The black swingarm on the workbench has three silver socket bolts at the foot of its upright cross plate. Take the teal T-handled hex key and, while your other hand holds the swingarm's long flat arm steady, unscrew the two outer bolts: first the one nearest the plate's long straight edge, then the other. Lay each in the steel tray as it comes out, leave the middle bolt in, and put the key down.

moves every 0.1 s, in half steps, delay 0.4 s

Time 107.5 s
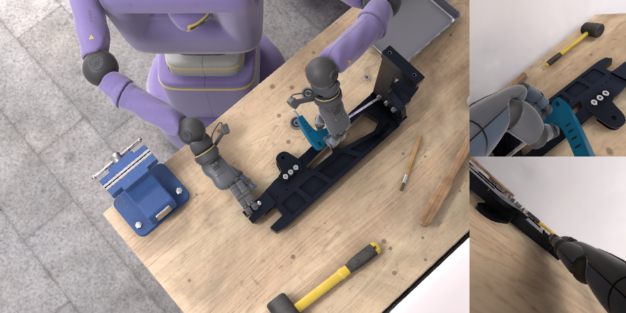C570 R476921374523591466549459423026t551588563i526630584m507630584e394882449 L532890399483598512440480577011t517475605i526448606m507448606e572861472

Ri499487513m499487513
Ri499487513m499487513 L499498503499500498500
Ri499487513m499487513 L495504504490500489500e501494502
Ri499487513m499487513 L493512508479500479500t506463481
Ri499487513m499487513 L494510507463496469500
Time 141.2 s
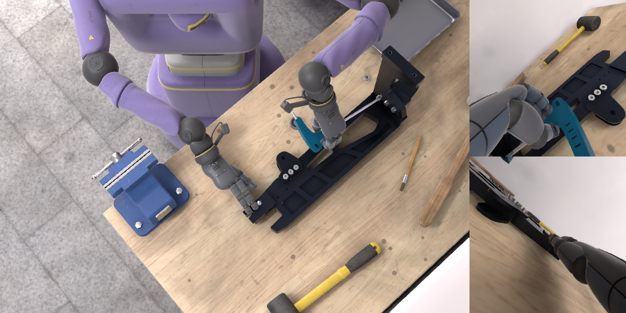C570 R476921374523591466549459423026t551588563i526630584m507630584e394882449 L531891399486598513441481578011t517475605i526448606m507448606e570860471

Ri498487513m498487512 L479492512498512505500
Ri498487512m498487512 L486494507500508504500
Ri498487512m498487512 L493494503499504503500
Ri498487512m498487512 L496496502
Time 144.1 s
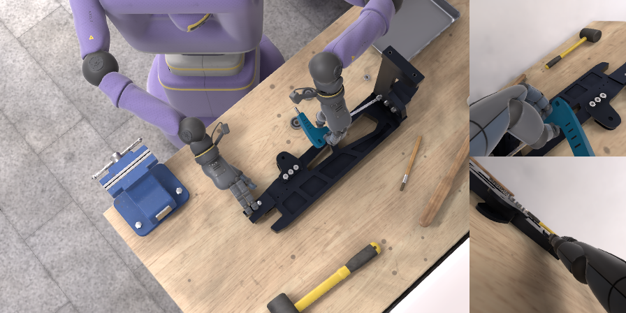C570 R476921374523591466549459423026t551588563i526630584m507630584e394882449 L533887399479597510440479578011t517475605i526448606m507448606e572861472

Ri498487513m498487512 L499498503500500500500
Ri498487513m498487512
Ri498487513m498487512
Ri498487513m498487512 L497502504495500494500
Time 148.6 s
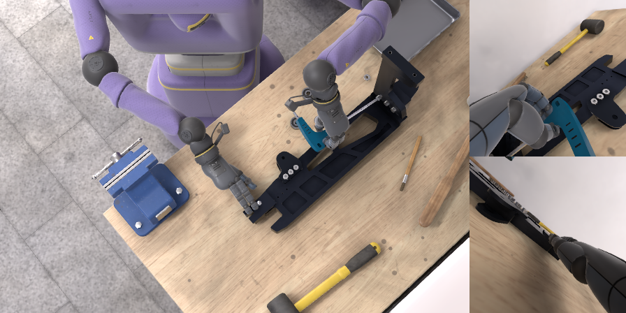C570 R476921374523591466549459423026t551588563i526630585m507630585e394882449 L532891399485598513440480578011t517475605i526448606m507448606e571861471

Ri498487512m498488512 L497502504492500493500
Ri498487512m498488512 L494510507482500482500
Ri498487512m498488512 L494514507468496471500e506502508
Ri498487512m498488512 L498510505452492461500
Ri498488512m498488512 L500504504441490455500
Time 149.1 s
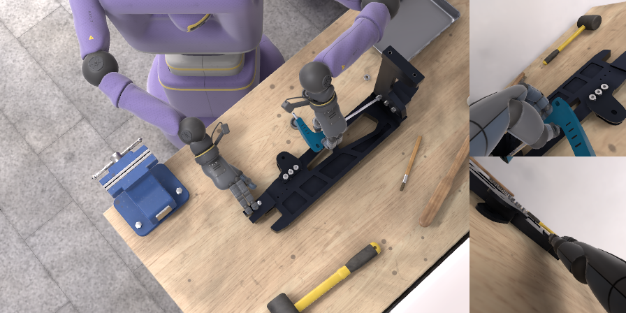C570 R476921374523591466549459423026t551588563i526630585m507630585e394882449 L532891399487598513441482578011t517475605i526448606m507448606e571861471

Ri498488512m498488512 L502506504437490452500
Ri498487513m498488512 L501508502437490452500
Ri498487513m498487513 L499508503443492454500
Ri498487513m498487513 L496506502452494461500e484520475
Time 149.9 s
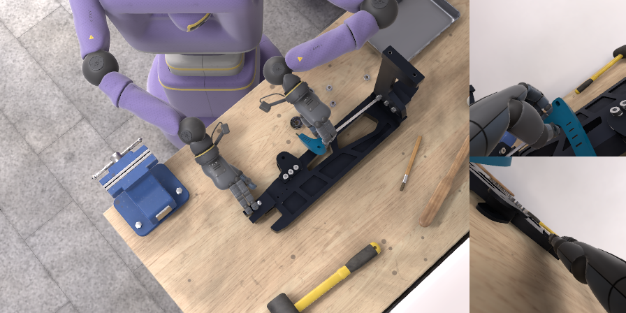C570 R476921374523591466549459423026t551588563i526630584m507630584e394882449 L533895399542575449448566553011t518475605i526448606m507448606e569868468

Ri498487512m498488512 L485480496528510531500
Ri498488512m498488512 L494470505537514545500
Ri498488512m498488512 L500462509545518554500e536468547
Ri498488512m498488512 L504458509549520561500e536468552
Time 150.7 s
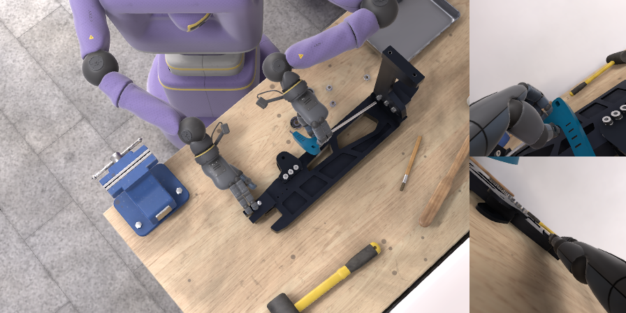C570 R476921374523591466549459423026t551588563i526630585m507630585e394882449 L529889399510594467438532572011t517475605i526448606m507448606e573863474

Ri498488512m498488511 L508486503517508521500
Ri498488512m498488511 L506494504
Ri498487512m498488512 L503498505
Ri498487512m498488512 L503496505
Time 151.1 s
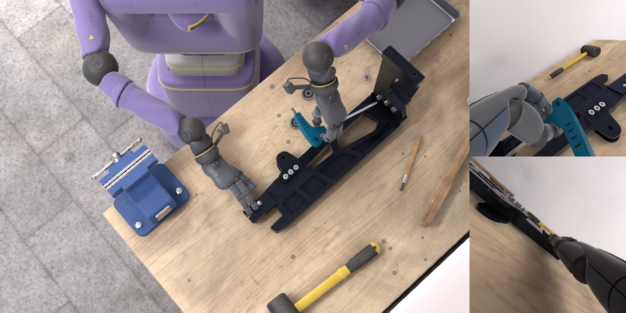C570 R476921374523591466549459423026t551588563i526630585m507630585e394882449 L532883400473596496444487582011t517475605i526448606m507448606e576861479

Ri498487512m498488512 L501494506
Ri498487512m498488512 L501490506
Ri498487512m498488512 L500490504
Ri498487512m498488512 L500490504
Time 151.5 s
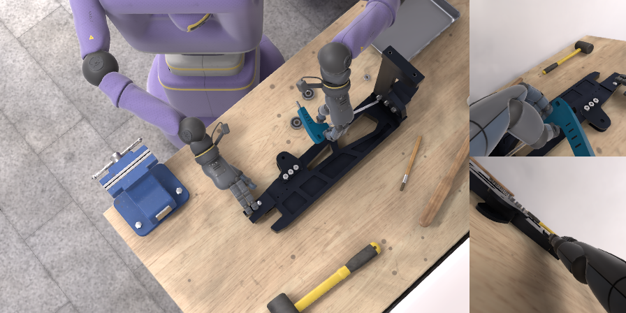C570 R476921374523591466549459423026t551588563i526630584m507630584e394882449 L533882401467594502447480583011t517475605i526448606m507448606e577861480

Ri498488512m498488512 L499494503502498499500
Ri498487512m498488512 L497500499505498496500
Ri498487512m498488512 L495512494507496492500
Ri498487512m498488512 L494524487511494486500
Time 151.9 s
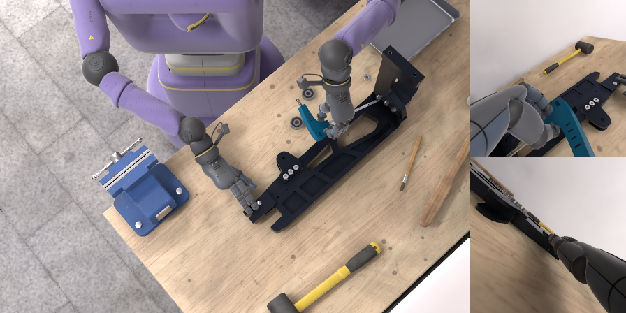C570 R476921374523591466549459423026t551588563i526630584m507630584e394882449 L533880402467594501447480583011t517475605i526448606m507448606e577861480

Ri498487512m498488512 L498532486514492482500
Ri498487512m498488512 L498534487514494482500
Ri498487512m498488512 L497532495510498484500
Ri498487512m498488512 L492528502507504486500
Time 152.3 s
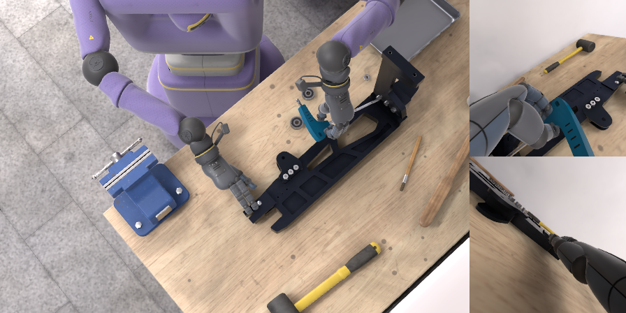C570 R476921374523591466549459423026t551588563i526630584m507630584e394882449 L533883400472596505444479580011t517475605i526448606m507448606e575860477

Ri498487512m498488512 L492518506504504489500e495496494
Ri498487512m498488512 L495506504502502495500
Ri498487512m498488512
Ri498488512m498488512
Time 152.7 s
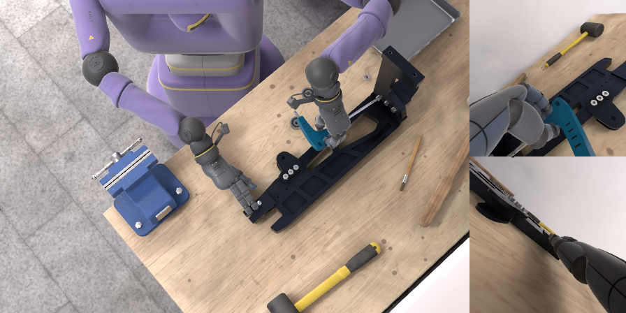C570 R476921374523591466549459423026t551588563i526630584m507630584e394882449 L533889399482598512440480577011t517475605i526448606m507448606e571861472

Ri498488512m498488512
Ri498488512m498488512 L497504504492500493500
Ri498487513m498487512 L494512507482500482500
Ri498487513m498487513 L494514507468496469500t503464481
Ri498487513m498487513 L498508505452492459500
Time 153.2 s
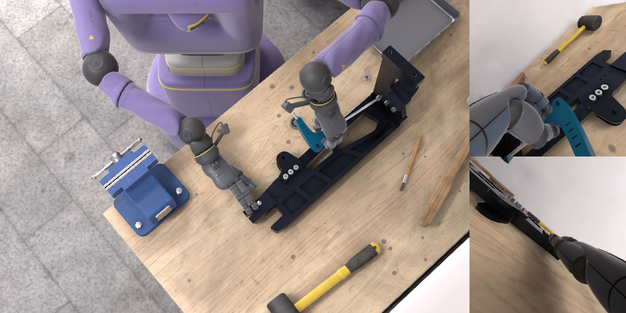C570 R476921374523591466549459423026t551588563i526630584m507630584e394882449 L532891399486598513440481578011t517475605i526448606m507448606e571860471

Ri498487513m498487513 L500506504440490453500
Ri498487513m498487513 L501508502437490450500
Ri498487513m498487513 L501508502437490452500
Ri498487513m498487513 L499508503443492454500e484522475
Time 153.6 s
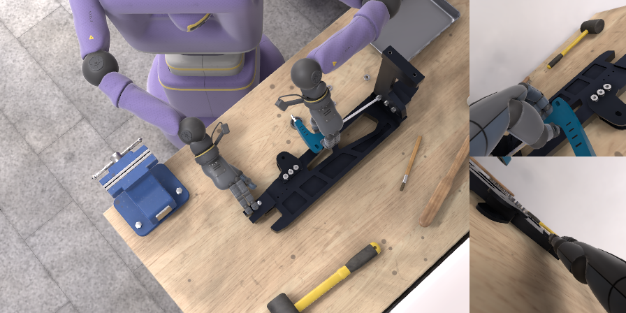C570 R476921374523591466549459423026t551588563i526630584m507630584e394882449 L532894399502600495438505578011t517475605i526448606m507448606e572862473

R492526506i498487513m498487513 L496506502453494462500e481518474
Ri498487512m498487512 L496504502467496472500
Ri498487512m498487512 L490502498
Ri498487512m498487512 L484498490503500501500
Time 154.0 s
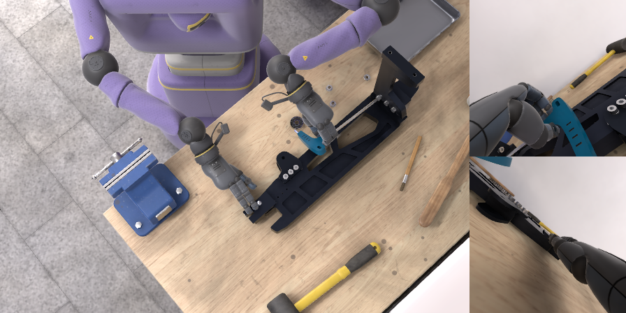C570 R476921374523591466549459423026t551588563i526630584m507630584e394882449 L533895398536581454444558559011t517475605i526448606m507448606e570867469

Ri498487512m498487512 L481488489518504516500
Ri498487513m498487512 L483478497528510531500
Ri498487513m498487513 L492468506538516546500
Ri498486513m498487513 L501462511547520557500e538466553
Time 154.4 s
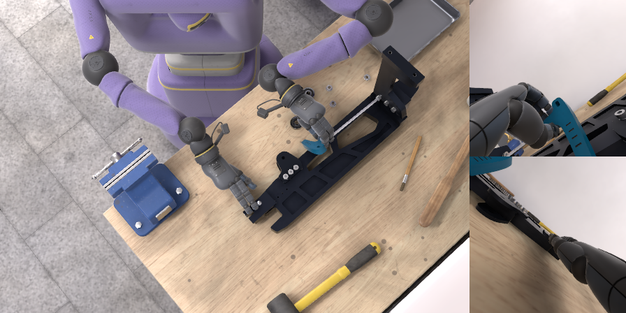C570 R476921374523591466549459423026t551588563i526630584m507630584e394882449 L532896398549564441453576544011t517475605i526448606m507448606e567869465

Ri498487513m498487513 L507456510552522562500
Ri498487513m498487513 L512456507552522564500
Ri498486513m498487513 L515460504550520563500
Ri498486513m498487513 L515466504540516552500
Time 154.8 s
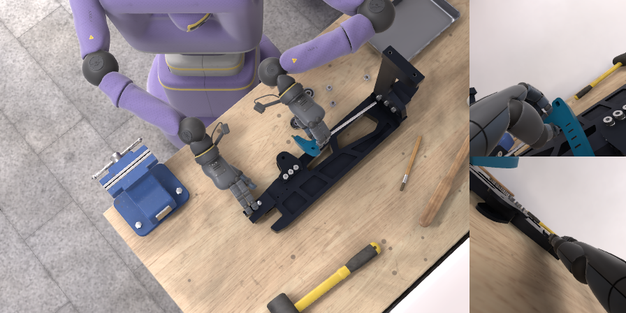C570 R476921374523591466549459423026t551588563i526630584m507630584e394882449 L529892398525586457441549564011t517475605i526448606m507448606e572864472

Ri498486513m498486513 L512476503528512535500
Ri498486513m498487513 L508488503513508518500
Ri498486513m498487513 L504496505505502506500
Ri498487513m498487513 L503498505
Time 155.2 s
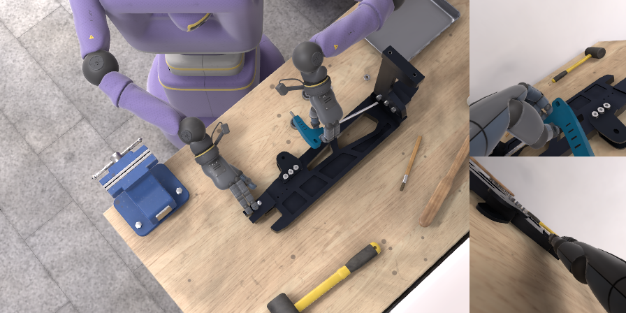C570 R476921374523591466549459423026t551588563i526630584m507630584e394882449 L531884400479597491442495581011t517475605i526448606m507448606e576860479

Ri498487513m498487513 L503496505
Ri498487513m498487513 L501494506
Ri498487513m498487512 L501490506
Ri498487512m498487512 L500490504
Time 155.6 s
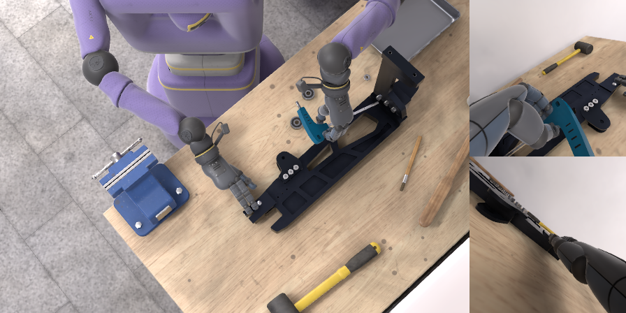C570 R476921374523591466549459423026t551588563i526630585m507630585e394882449 L533882401467594502447480582011t517475605i526448606m507448606e576860480

Ri498487512m498488512 L500490504
Ri498487512m498487512 L496496502501500497500
Ri498487513m498487512 L496502497505498496500
Ri498487513m498487512 L496516491508496489500
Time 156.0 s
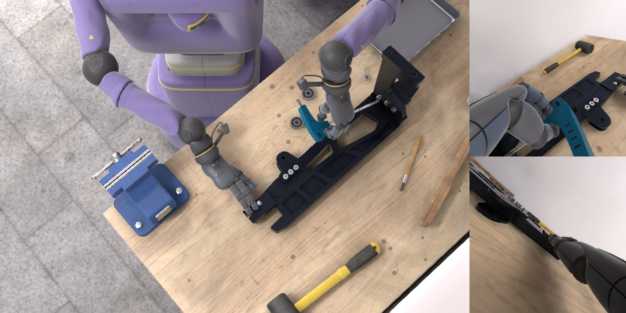C570 R476921374523591466549459423026t551588563i526630585m507630585e394882449 L533880402467594502447480582011t516475605i526448606m507448606e577860480

Ri498487513m498487512 L496526486513494485500
Ri498487513m498487512 L498532486514492482500
Ri498487513m498487512 L498534487512494483500
Ri498487513m498487512 L496532497510498484500
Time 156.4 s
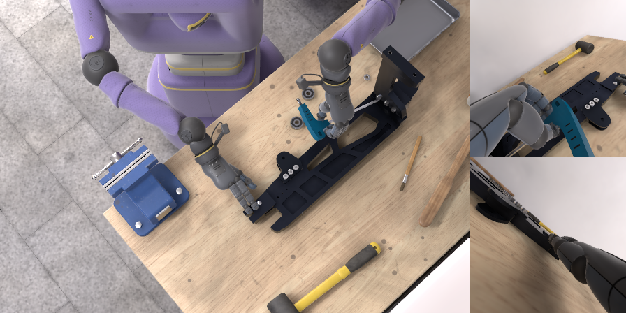C570 R476921374523591466549459423026t551588563i526630585m507630585e394882449 L533881401469595503446479582011t516475605i526448606m507448606e575860478

Ri498487513m498487512 L492526506507504486500
Ri498487513m498487513 L494516507504504489500
Ri498487513m498487513
Ri498487513m498487513 L502500504
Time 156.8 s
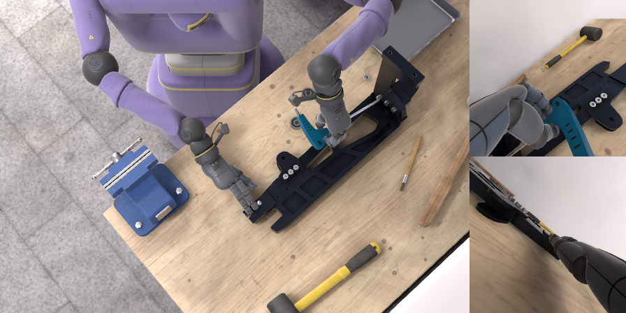C570 R476921374523591466549459423026t551588563i526630585m507630585e394882449 L533888398480597511440479577011t517475605i526448606m507448606e571860472

Ri498487513m498487513
Ri498487513m498487512
Ri498487512m498487512 L500498500
Ri498487512m498487512 L495498498
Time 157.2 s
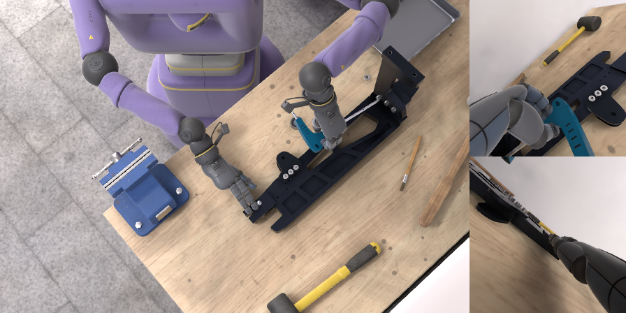C570 R476921374523591466549459423026t551588563i526630584m507630584e394882449 L532891399486598513441481578011t517475605i526448606m507448606e571860471

Ri498487512m498487512 L488498497500502500500
Ri498487513m498487512 L480494496499504503500
Ri498487513m498487513 L474492501498510505500
Ri498487513m498487513 L471490509496514506500
Ri498487513m498487513 L475490512496514506500
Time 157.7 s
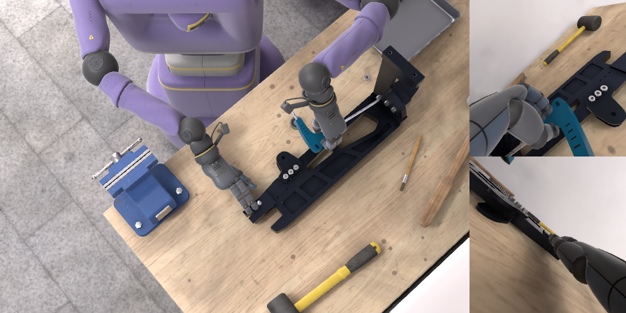C570 R476921374523591466549459423026t551588563i526630585m507630585e394882449 L531891398486598513441481578011t517475605i526448606m507448606e570860470

Ri498487513m498487513 L481492511498512505500
Ri498487513m498487513 L487494506
Ri498486513m498487513 L495496503498502501500
Ri498487512m498487512
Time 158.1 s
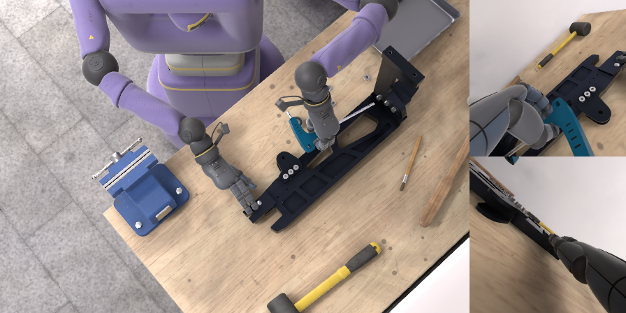C570 R476921374523591466549459423026t551588563i526630585m507630585e394882449 L526890399484598513447480583011t517475605i526448606m507448606e570860470

Ri498487512m498487512
Ri498487512m498487512 L500496500
Ri498487513m498487512 L514484502495496509500
Ri498487513m498487513 L530468503491490518500
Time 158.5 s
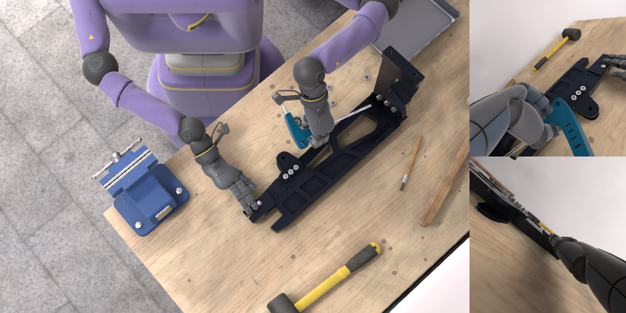C570 R476921374523591466549459423026t551588563i526630585m507630585e394882449 L524889400482598512451480585011t517475605i526448606m507448606e571860471

Ri498487513m498487513 L540462505488488521500
Ri498487513m498487513 L536466505489488519500
Ri498487513m498487513 L522478505494492510500
Ri498487513m498487513 L508490503497498504500
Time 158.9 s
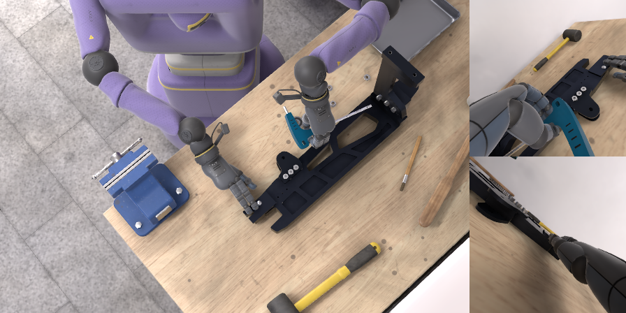C570 R476921374523591466549459423026t551588563i526630584m507630584e394882449 L526887400478597510450480584011t517475605i526448606m507448606e573861474

Ri498486513m498487513 L502496504
Ri498487512m498487512 L502496504
Ri498487512m498487512 L503494505t505464481i500525484m500515492
Ri498487512m498487512 L501490506
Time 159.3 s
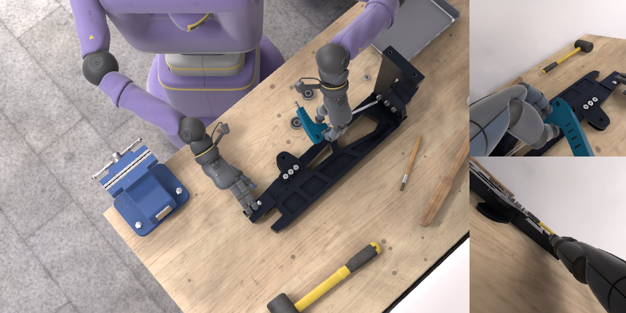C570 R476921374523591466549459423026t551588563i526630584m507630584e394882449 L532882401467594502447480582011t517475605i526448606m507448606e576861479

Ri498487513m498487512 L499488507
Ri498487513m498487513 L498490505
Ri498487513m498487513 L498496501501498497500
Ri498487513m498487513 L496502495505498496500
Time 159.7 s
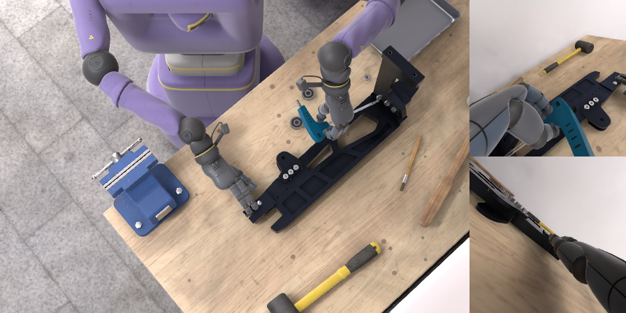C570 R476921374523591466549459423026t551588563i526630584m507630584e394882449 L533881402467594502447480582011t517475605i526448606m507448606e577861480

Ri498486513m498487513 L496514491508496489500
Ri498486513m498487513 L496526486513494485500
Ri498486513m498487513 L496532486514492482500
Ri498486513m498487513 L498534487512494483500
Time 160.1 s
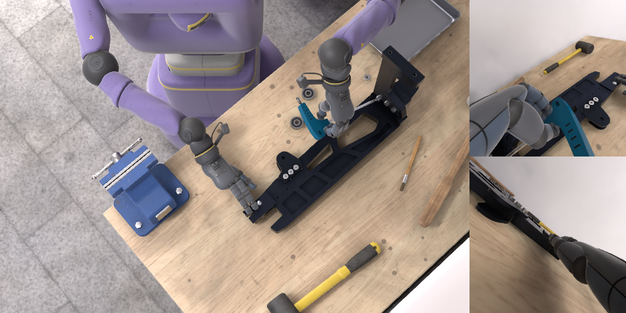C570 R476921374523591466549459423026t551588563i526630584m507630584e394882449 L533880402468595503446480582011t517475605i526448606m507448606e576861479

Ri498486513m498487513 L496532495510500484500e486498480
Ri498486513m498487513 L491528504507504486500e488496484
Ri498486513m498486513 L492514506504504489500
Ri498486513m498486513
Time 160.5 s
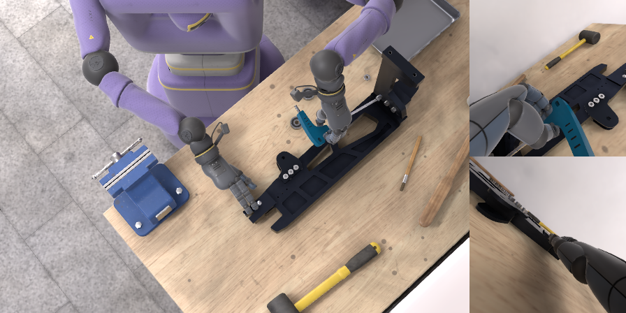C570 R476921374523591466549459423026t551588563i526630584m507630584e394882449 L533886399478597509441479578011t517475605i526448606m507448606e572861473

Ri498486512m498487512
Ri498487512m498487512
Ri498487512m498487512 L499500503499500498500
Ri498486513m498486513 L497506504491500491500
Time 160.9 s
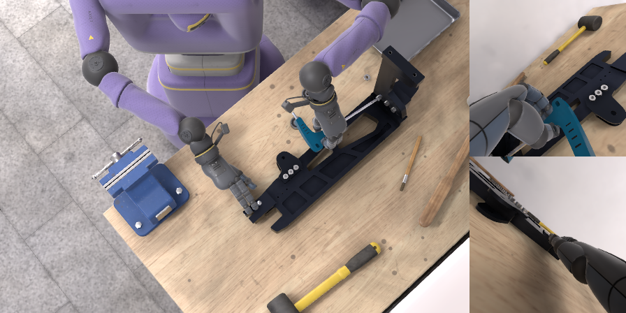C570 R476921374523591466549459423026t551588563i526629585m507629585e394882449 L532891399486598513440481578011t517475605i526448606m507448606e571860471

Ri498486513m498486513 L496512506480500481500
Ri498486513m498486513 L498510505462496467500
Ri498486513m498486513 L500508504449490458500
Ri498486513m498486513 L499506503440490453500
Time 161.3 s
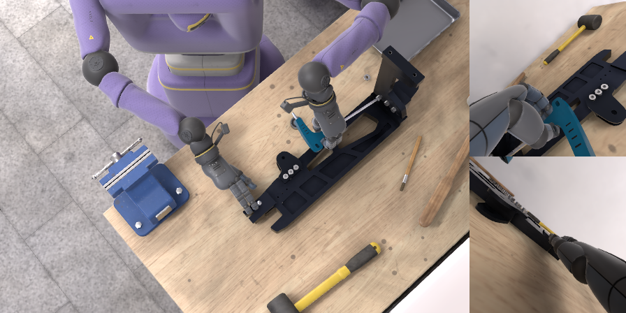C570 R476921374523591466549459423026t551588563i526629585m507629585e394882449 L532892399491599509439487579011t517475605i526448606m507448606e571861471

Ri498486513m498486513 L499506503437490450500
Ri498486514m498486513 L499506503437492452500e486522480
Ri498486514m498486513 L498508501444492456500
Ri498486514m498486513 L497504504457494465500
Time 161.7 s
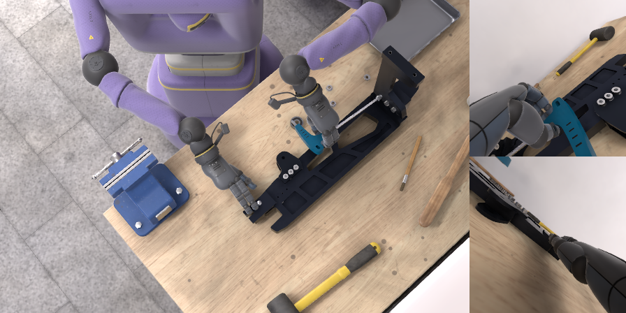C570 R476921374523591466549459423026t551588563i526629585m507629585e394882449 L532895399517596477438529573011t517475605i526448606m507448606e572864472

Ri498486513m498487513 L495502504470498474500
Ri498486513m498487513 L489500496488498488500
Ri498486513m498487513 L482498486505500502500
Ri498486513m498487513 L480488490521506521500
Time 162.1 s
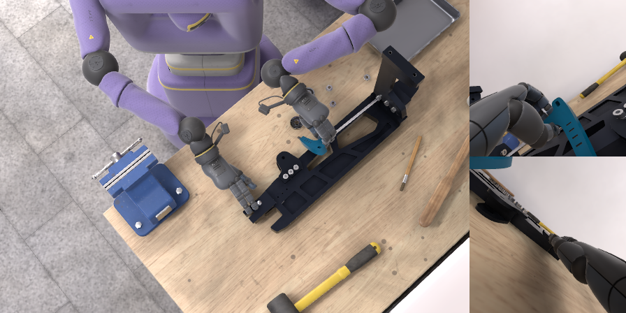C570 R476921374523591466549459423026t551588563i526629585m507629585e394882449 L533896398548567443451574547011t517475605i526448606m507448606e569869468

Ri498486513m498487513 L485476501531510536500
Ri498486513m498487513 L495466509540516547500e532470540
Ri498487513m498487512 L502462510546520555500e537468551
Ri498487513m498487512 L507458510550520563500e532472549
